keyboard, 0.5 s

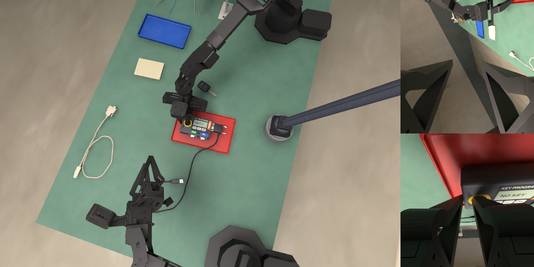R -65 866 257, -13 83 -54, 97 0 -23, 12. L -127 580 69, -8 27 96, -43 85 -28, 44. Camera 903, 0 97 24, 100 0 0

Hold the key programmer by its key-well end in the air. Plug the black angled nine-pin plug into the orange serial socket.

R> d1 z14 L> x1
